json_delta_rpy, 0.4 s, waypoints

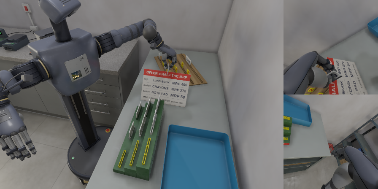R 369 -359 1155, 0 0 -100, 98 -17 0, 96, tips 15 -12 123, 21 106 124, 4 106 125, -13 107 122, -28 104 102. L 425 385 1116, 3 3 -100, -77 -63 -4, 0, tips 15 -40 124, 24 -54 125, 7 -55 125, -10 -43 56, -22 -41 51. Base. Camera 884 -344 1641, -51 55 -66, 74 67 -1

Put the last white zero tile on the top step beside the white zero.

{"right": {"position": {"x": -0.1, "y": -0.2, "z": -0.3}, "rotation": {"roll": 0.1, "pitch": 0.0, "yaw": 0.0}, "thumb": {"thumb_x": -0.1, "thumb_y": 0.0, "thumb_z": 0.0}}, "left": {"position": {"x": 64.0, "y": -136.8, "z": 18.4}, "rotation": {"roll": -0.3, "pitch": -0.5, "yaw": -3.4}, "thumb": {"thumb_x": 1.2, "thumb_y": -12.9, "thumb_z": -4.4}, "index": {"index_x": -1.3, "index_y": 6.6, "index_z": -3.2}, "middle": {"middle_x": -0.6, "middle_y": 5.9, "middle_z": -2.8}, "ring": {"ring_x": -0.1, "ring_y": -0.3, "ring_z": -0.2}, "little": {"little_x": 0.4, "little_y": 0.0, "little_z": 0.0}}}
